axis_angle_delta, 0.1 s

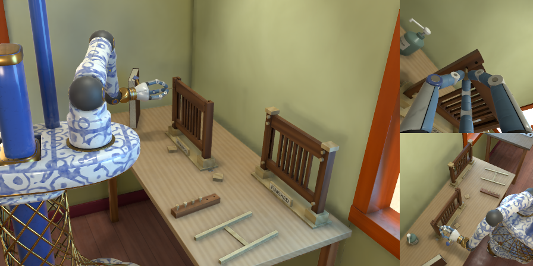R 444 510 953, 99 15 1, 12 -86 50, 6, tips 0 -13 146, 10 6 146, -9 5 146. Base. Camera -12 -1296 1635, 30 85 -44, 95 -32 4

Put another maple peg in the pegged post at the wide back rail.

position: 0.3 0.0 0.1; rotation: 0.16 -0.68 0.71 0.5; gripper: 0.0; thumb: 0.0 1.6 -0.9; index: -1.8 -1.2 -1.3; middle: 1.9 -1.3 -1.4
base: 0.0 0.0 0.0
